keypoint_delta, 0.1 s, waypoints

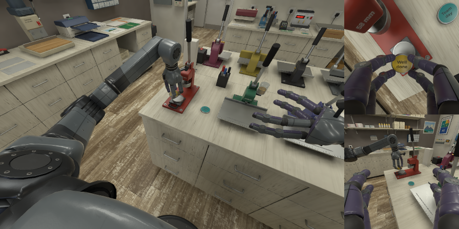R 326 321 336, -64 18 75, 76 -1 65, 151, tips 22 -87 176, 22 87 176, -22 87 176, -22 -87 176. L 10 501 668, 7 98 19, 40 15 -90, 28, tips 23 22 175, 22 -25 175, -22 -25 175, -22 27 175. Camera 1458, 0 72 69, 100 0 0

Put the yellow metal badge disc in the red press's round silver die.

R500500499 L499501500495497514507501488t499496499i500508498m500507498r500491498
